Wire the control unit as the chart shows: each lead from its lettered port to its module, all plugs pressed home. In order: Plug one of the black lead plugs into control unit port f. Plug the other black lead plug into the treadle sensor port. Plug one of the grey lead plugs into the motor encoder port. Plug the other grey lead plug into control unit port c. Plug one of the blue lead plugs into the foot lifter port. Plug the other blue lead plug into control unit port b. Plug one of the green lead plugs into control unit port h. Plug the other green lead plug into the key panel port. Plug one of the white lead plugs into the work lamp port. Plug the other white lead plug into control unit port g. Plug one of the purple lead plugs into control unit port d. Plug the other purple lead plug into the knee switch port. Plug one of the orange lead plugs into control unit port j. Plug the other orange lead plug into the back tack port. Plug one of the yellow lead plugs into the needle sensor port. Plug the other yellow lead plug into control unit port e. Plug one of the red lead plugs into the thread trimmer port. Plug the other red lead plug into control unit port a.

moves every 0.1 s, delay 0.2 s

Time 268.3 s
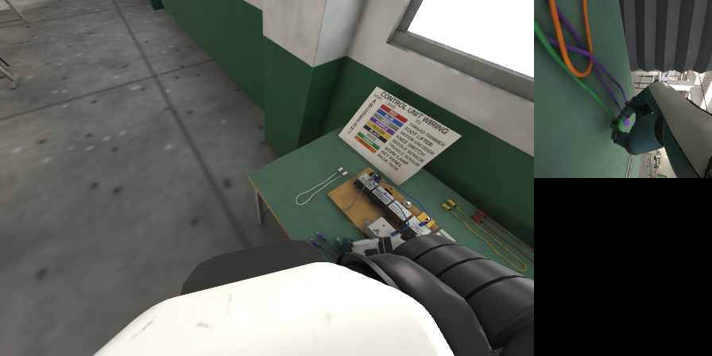C557 R575686290462573557414496449004t515534624i516560626m507545563r490542556l478541551e606592225 E488557

R504488488488513510500t501511497i501489497
R505489488488512511500t501510497i501490497
R506490488489512511500
R507491488489513511500t501509497
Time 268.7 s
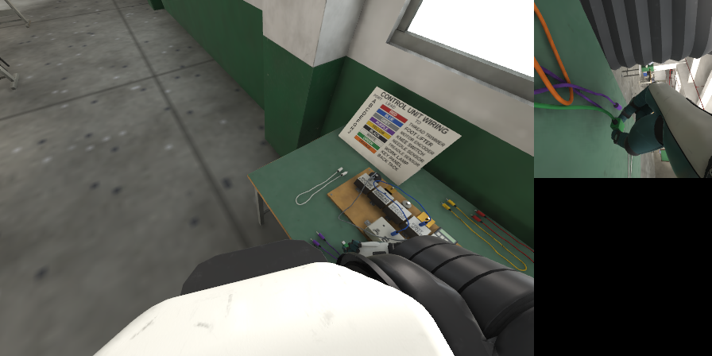C557 R577681285461577551409476466004t515534624i516560626m507545563r490543556l478542551e608589223 E488557

R507491489489513511500
R508491490489513511500
R510491490490513511500
R511491490490513511500
